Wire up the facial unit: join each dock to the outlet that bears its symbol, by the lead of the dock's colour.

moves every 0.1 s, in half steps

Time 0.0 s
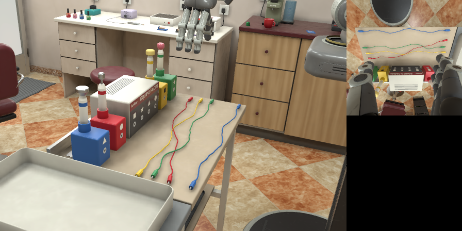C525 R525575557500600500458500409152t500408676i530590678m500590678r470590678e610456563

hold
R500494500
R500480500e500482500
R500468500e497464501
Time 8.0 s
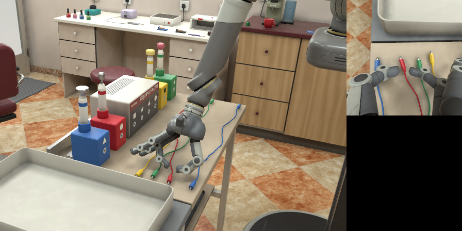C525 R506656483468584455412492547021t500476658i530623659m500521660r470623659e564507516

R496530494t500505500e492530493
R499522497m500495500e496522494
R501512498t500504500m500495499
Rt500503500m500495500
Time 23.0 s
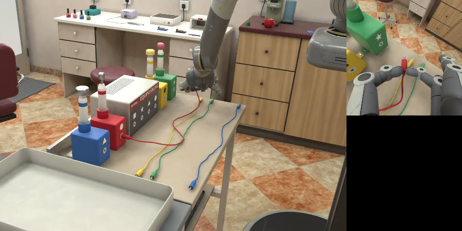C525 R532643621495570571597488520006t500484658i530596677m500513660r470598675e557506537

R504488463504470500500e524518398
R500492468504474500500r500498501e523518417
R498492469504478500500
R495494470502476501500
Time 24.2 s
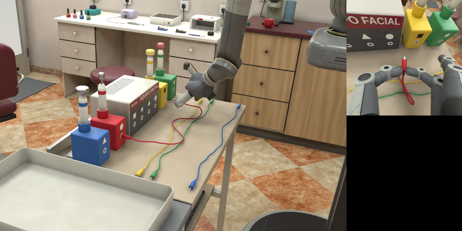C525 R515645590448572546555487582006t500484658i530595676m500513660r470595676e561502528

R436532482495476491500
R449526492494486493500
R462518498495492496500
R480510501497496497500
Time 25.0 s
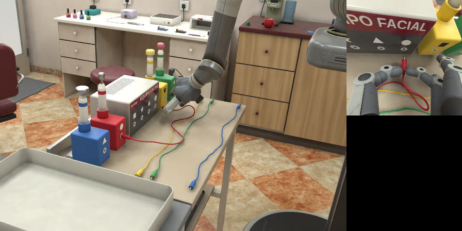C525 R502651587447576537543487589006t500484658i530590678m500513661r470590678e558505536

Ri500499500m500484490r500499500
Ri500503499r500504499
hold
R497500501i500504499r500504499e500502494
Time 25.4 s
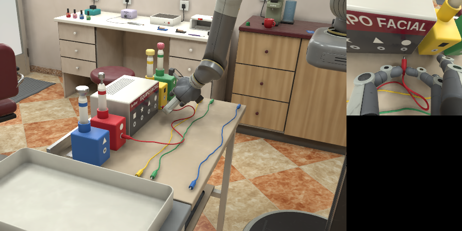C525 R502651587447576536543487589006t500484658i530592677m500513661r470592677e558505536

R485500505e499506493
R475500509500502500500e497508497
R475500509e497506501
R484500507
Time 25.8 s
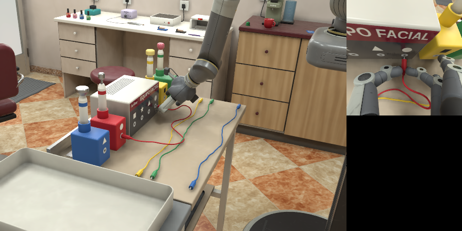C525 R498651589447577537544487589006t500484658i530594677m500513661r470593677e557506536

R491500505
R494500504
R494500504500502500500
R495498507500504500500t500511493i500501499m500482489r500501499
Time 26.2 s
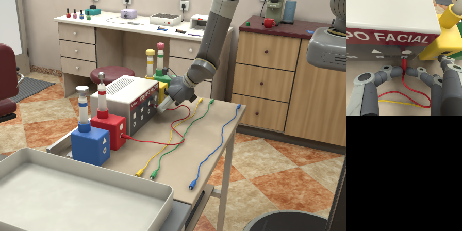C525 R497651589448577537545487589006t500484658i530594677m500513661r470593677e557507536

R493498506t500513492m500479486
R491500505t500515490m500476483
R491500505t500517489m500473481
R489498506t500519487m500470478
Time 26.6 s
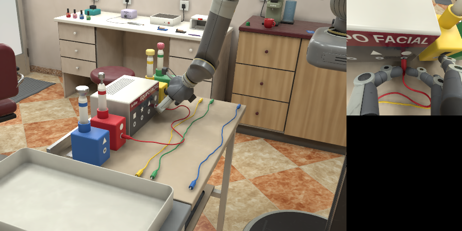C525 R496651590448577538545487588006t500484658i530595676m500513661r470594676e557507535

Rt500520486m500468475
hold
hold
R496498505t500511493m500482489
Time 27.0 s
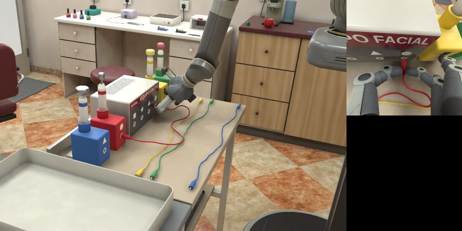C525 R496651590448577538545487588006t500484658i530595676m500513660r470594676e557507535

R498500504503500503500t500500501m500499500
R499502502507498514500t500498500m500501500
R501504503512498524500t500497500m500503500
R504506500514498529500t500496500m500505500
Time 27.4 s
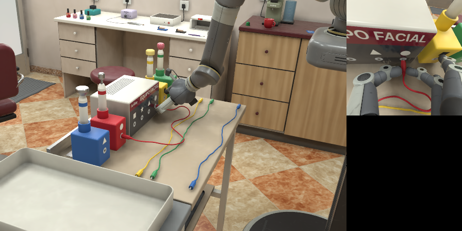C525 R496652590441570541546487588008t500483658i530595676m500514661r470594676e556511533

R505506498516496530500t500496500i500509496m500505500r500509496
R507508499516496530500i500519490r500519490
R505510498516496530500i500520489r500520489
R504508500516496530500i500516489r500518488
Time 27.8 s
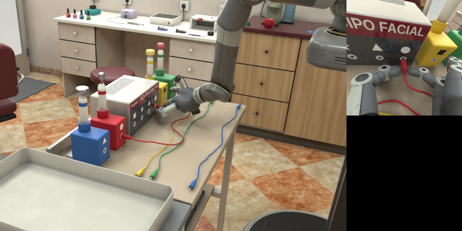C525 R496653590425547546546487588016t500479658i530614666m500518661r470613667e556525526

R504508500514496529500i500511491r500513490
R504504500510498519500i500505496r500509492
R503502499r500506495
hold
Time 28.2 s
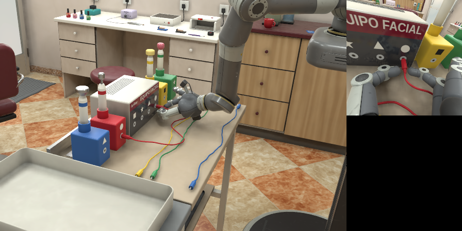C525 R497653590420536547546488588016t500479658i530618663m500519661r470623658e556536522

Rt500501500i500505496
Ri500505496
hold
hold
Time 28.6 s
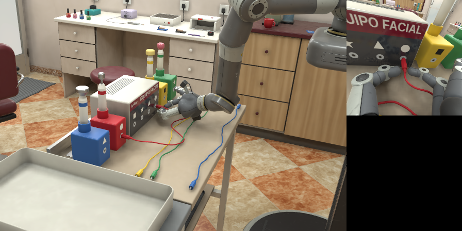C525 R497653590420536547546488588015t500479658i530624658m500519661r470625657e556536522

R501498503500492500500t500505500m500494500e501506498
R502498505499486502500
R505500504499490502500
R501500503500496500500t500504500m500494499
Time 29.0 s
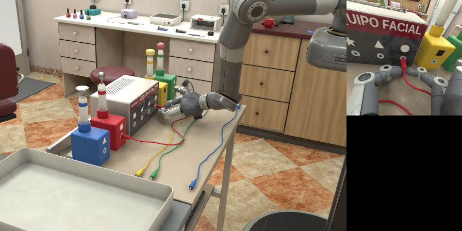C525 R497653591416536541540488591007t500483658i530624657m500514661r470625657e556538523

R496496498499502493500t500499500m500498499
R494492500496508488500t500507495i500497503m500486491r500498502
R488494504496506490500t500516489i500494505m500474482r500495505
R483498506t500515491i500493506m500475484r500492507
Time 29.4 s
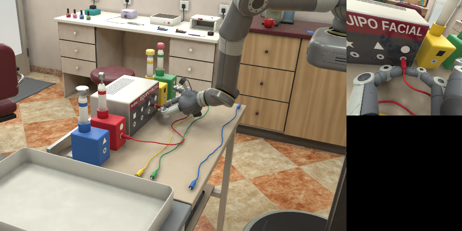C525 R497653590420542543542487590006t500483658i530621660m500513660r470621660e556532523

R477498508t500516491i500492506m500475484r500492506
R477498510i500492506m500474483r500493506
R479498509t500516490i500492506r500494504
R484498507t500517490i500492505m500473483r500493505
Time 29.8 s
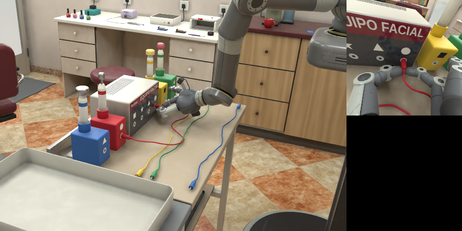C525 R495653591420543543542487590006t500483658i530613667m500513660r470614666e555532524

Ri500493504m500472482
Rt500517489i500495503m500472481r500494504
Rt500518489i500494503m500471481
Ri500494503m500471480
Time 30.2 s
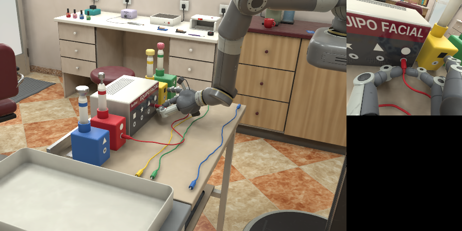C525 R495653591420543543542487590006t500483658i530605671m500513660r470607671e555532524

R486498507
R491498505t500513492i500504498m500478486r500504497
R497496501t500502497i500516490m500494495r500512492
R505484498498504495500t500495500i500519487m500506500r500514490
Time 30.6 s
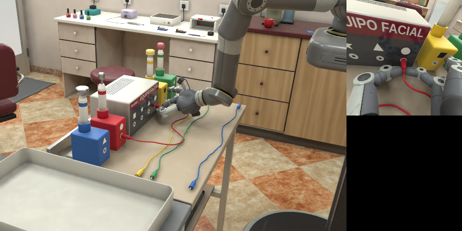C525 R496652591421543543542487590006t500483658i530611668m500512660r470614666e555532524

R517470496494510489500t500494500i500517488m500508500r500512490
R534464497495518491500t500494500i500511491m500510501
R543466500499526497500m500505501r500505496
R541472506504532506500t500499500e523488449
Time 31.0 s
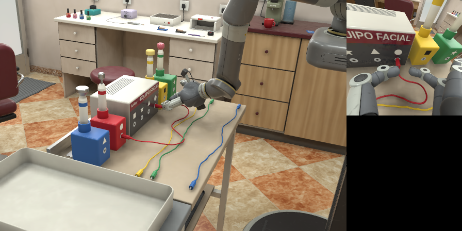C525 R502646591429547551552488584020t500477657i530622659m500521660r470618663e558520521

R537480509509534510500r500505496
R534486512513534512500i500503497r500505496
R532488517513534512500i500503497
R528490520513536512500
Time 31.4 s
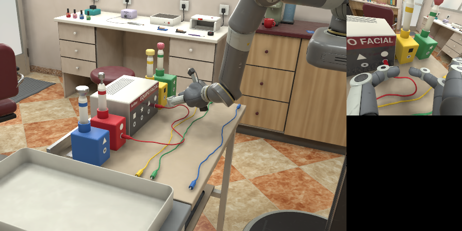C525 R510642594440538571572487568020t500477657i530620661m500521660r470623659e562523511

R527492524513538512500i500503497r500502498
R530494527512544507500i500503497
R533494535507550503500i500503497e483504530
R534496540500552500500i500503497r500503497e473492556
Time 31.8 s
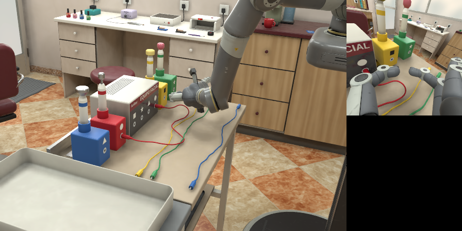C525 R518639601469529590593488536020t500477658i530618663m500521660r470622659e561526512

R532496543496552498500i500503497
R530496543490552498500i500503497
R528498544484552498500i500504496
R526502547479550498500
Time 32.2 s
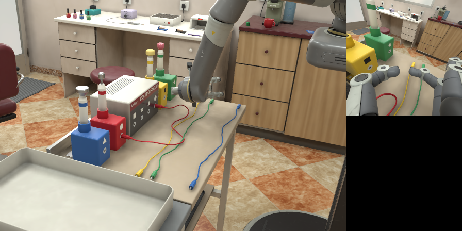C525 R525639609501536593599488504020t500477658i530615665m500521660r470622659e555522528

R525504549478548502500i500506495
R524510547474546505500
R521516543472544506500
R520522545471540508500i500505496e499480618
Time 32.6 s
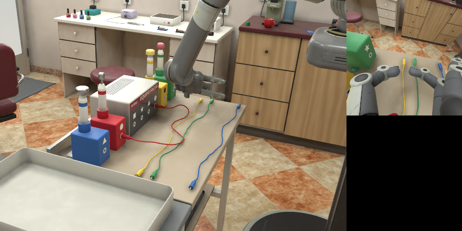C525 R531643620533555576594488468020t500477658i530618663m500521660r470622659e552517550

R519526542469536511500i500505496e507480630
R515528537471530512500i500505496e515484627
R512528529474522511500i500504496e520490610
R507524520478516511500i500503497e519494581
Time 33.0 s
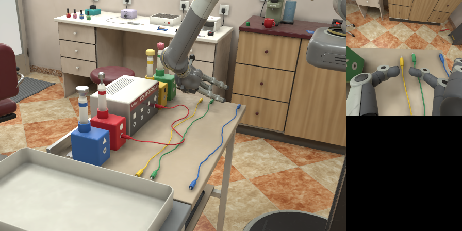C525 R534649627542572556587487452020t500477658i530623659m500521660r470622659e555515576

R505518515485512509500e516496561
R503510508491506505500e511496537
Re505498515
R500500500
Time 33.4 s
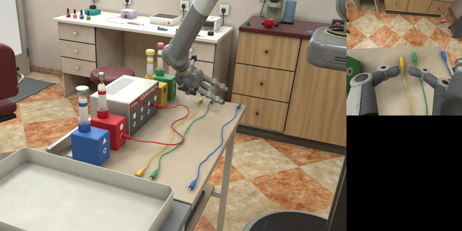C525 R535651628542576550585487449020t500477658i530624657m500521660r470622659e557514584

hold
hold
hold
R506514511500502500500
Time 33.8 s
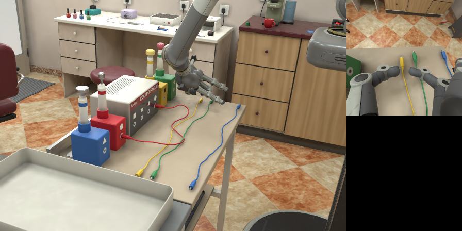C525 R535651628541576550585487449020t500477658i530624657m500521660r470622659e557514584

R511530520
R513538521
R509536515t500504500m500496500r500502498
R503530508502502501500t500505500m500495500
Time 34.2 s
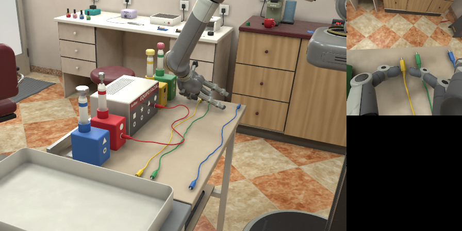C525 R537659632542576549584487448017t500479658i530624657m500519660r470622660e556520587

R501522503m500495500
R502512501t500504500m500495500r500503497
Rm500495500
Rt500502501m500495500
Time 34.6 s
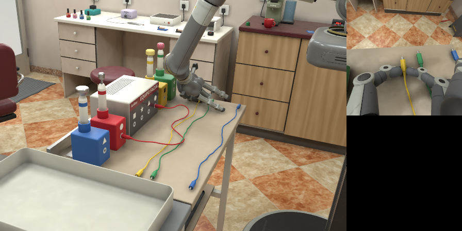C525 R537661632542576550584487448008t500483657i530624657m500514661r470621660e556523587

Rt500501499i500499501m500494497
Rt500509494i500494505m500482488r500499500
Rt500516489i500493506m500472479r500496503
Rt500519487i500492506m500470477r500493506
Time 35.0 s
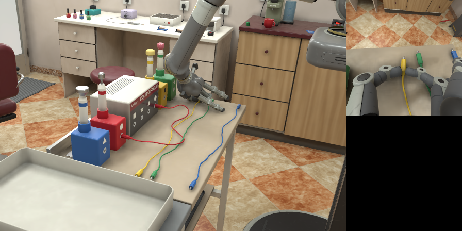C525 R537661632543576550584487448006t500483657i530619661m500513659r470619662e556523587

Rt500521487i500492506m500469477r500492506
Rt500521486i500492506r500492506
Ri500492505m500468477r500491507
R500502500501500503500i500492505r500492506
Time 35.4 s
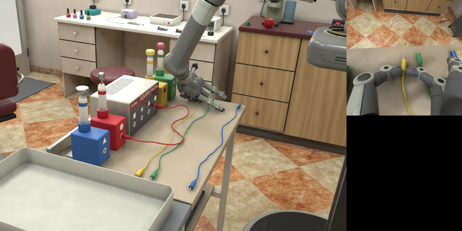C525 R537661632543576549584486448006t500483658i530609668m500513660r470617664e556523587

R500490500501498503500i500492505
R500474500501494503500i500492505m500468476r500491506
R500454496501484503500i500492505
R498442488502474501500t500518488i500492504m500472480r500495503
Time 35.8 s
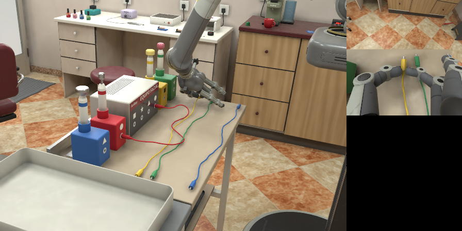C525 R537654631537576553589487456006t500483658i530600674m500512660r470608670e557516586

R496444483502462501500t500515490i500491504m500477484r500492505
R495458481502454501500t500512492i500493503m500481488r500492505
R496470479502450501500t500510494i500494502m500484491
R494476478501450498500i500497501r500499500
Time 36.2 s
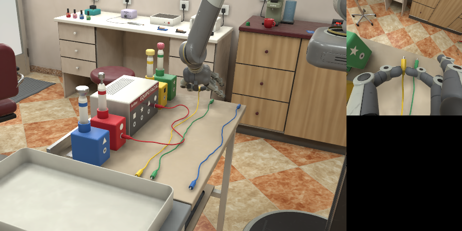C525 R536645627516576563599488489006t500483658i530592677m500512661r470600675e559502577

R491482475501450498500t500512492i500500499m500481488
R489488474500450500500t500514491i500502499m500478486
R487494473500448500500t500516489i500503499m500475483r500499500e507476473
R485496472500448500500t500518488m500472480r500497501e508482486
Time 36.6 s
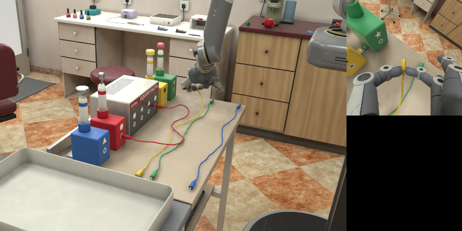C525 R532643622492576565595487528006t500483658i530594676m500512661r470600674e561495569

R484500470500450500500t500520486m500470477e506488496
R480500470500450500500t500521485m500468476r500496501
R475506470500448500500r500496501
R473510472499448502500
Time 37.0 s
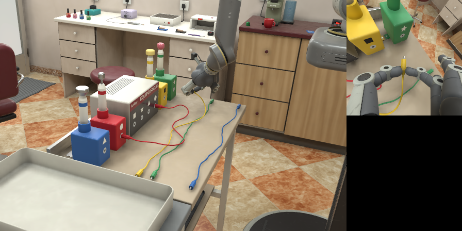C525 R528643616471576558581486558005t500483658i530594676m500512661r470595676e562493570

R465514475499450502500
R459518479499452502500
R453522487500458500500
R448524494500466500500
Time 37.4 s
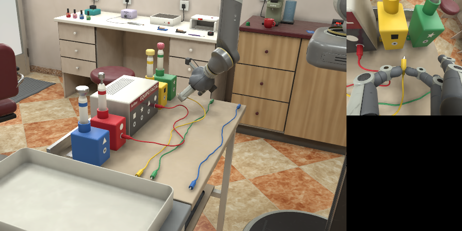C525 R518648610451576543553486584005t500483658i530594676m500512661r470594676e562496578

R453524498499476502500
R464520503499486502500
R481510503499492502500
Rt500520486m500470477r500500501
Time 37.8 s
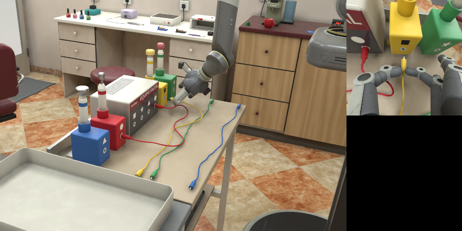C525 R511651610447576538544487589005t500483658i530594676m500512661r470594676e561501583

R499500502500500500500t500518487i500499500m500473480r500499501
Rt500515490i500495502m500477485r500495502
Rt500512492i500494502m500482489r500494502
Rt500510493i500498501m500485490r500498501
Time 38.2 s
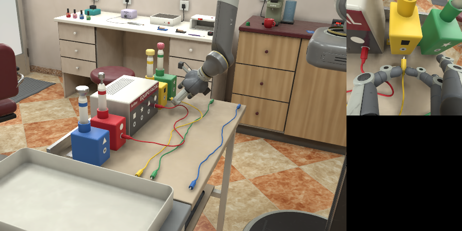C525 R511651610447576538545487589005t500483658i530590678m500512661r470590678e561501583

Ri500501500r500502500
Ri500504499r500503499
R497498501
R488498504i500502499m500485491r500502499
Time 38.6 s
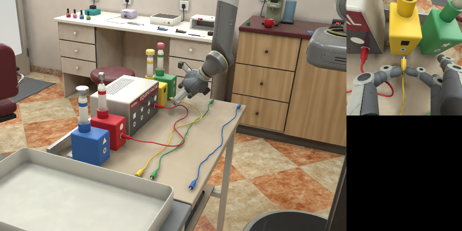C525 R511651611447576538545487589006t500483658i530593677m500512661r470592677e561501583

R475500507500498500500
R477500508
R484500507
R490500504
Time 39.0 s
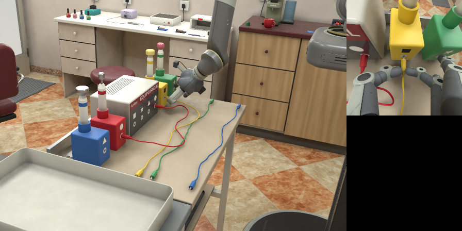C525 R506651612447576537544487589006t500483658i530594677m500512661r470594677e561501583

R492500503
R494498504500502500500
R496498505t500511493i500501500m500483490
R493498506500502500500t500513492m500480487
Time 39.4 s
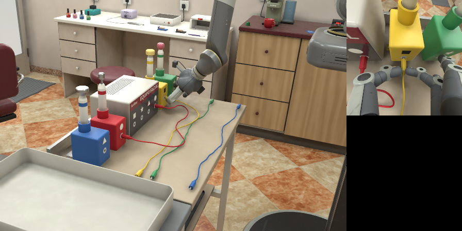C525 R506651612447576538545487589006t500483658i530594677m500512661r470594677e561502582

Rt500515490m500477484
R491498505t500517489m500474481
R491498507t500519487m500471478
Rt500521485m500468475
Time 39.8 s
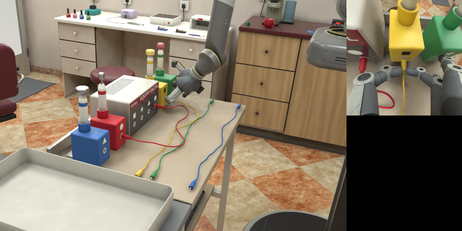C525 R505651613448576538545487588006t500483657i530595677m500513661r470594677e561502582

hold
hold
R491498507499502502500
R487498510499504502500
R487498510
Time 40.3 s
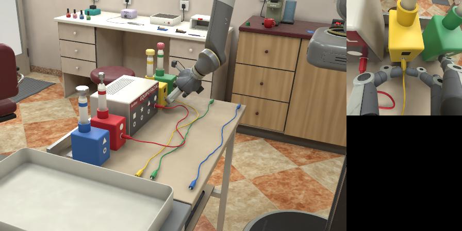C525 R505651613448576538546488588006t500484657i530595677m500513661r470594677e561502582

R485498511502502501500
R485500509
R485498509
hold
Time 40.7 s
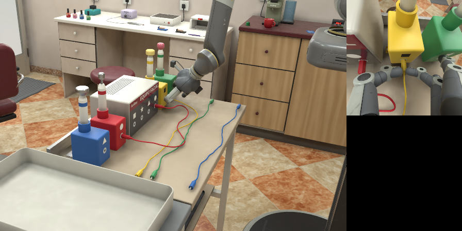C525 R504651613448576539547487587006t500484657i530595676m500513661r470594677e560502581

hold
hold
Rt500520487m500467474
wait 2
R491498505t500510494m500481488
R497496501t500500499m500499500
R507484499498502499500t500498500m500501500
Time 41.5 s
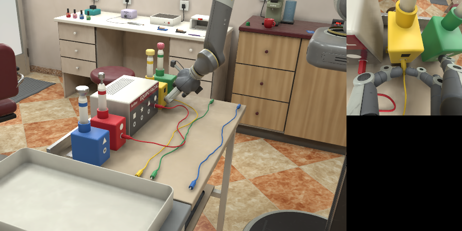C525 R504651613448576539547487587006t500484657i530595677m500513662r470594677e560502581

R521470496497508497500t500497500m500503500
R542462493498522495500t500496500i500502499m500506500r500502499
R551462493500534496500t500495500i500516491m500508499r500516492
R546474497501542498500t500496501i500522487m500506499r500520489
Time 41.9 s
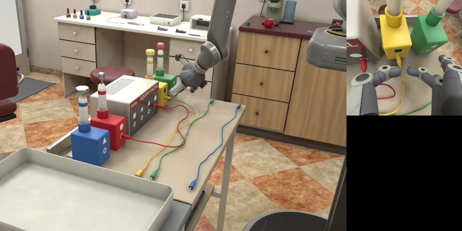C525 R512644612456578545560488579014t500480657i530598675m500518661r470597675e562493574

R537484504502544501500i500522486m500503499r500519488
R533490509502544501500i500515489r500514490
R532492511503544499500i500509492r500512491
R532494511504544500500i500506495r500509493
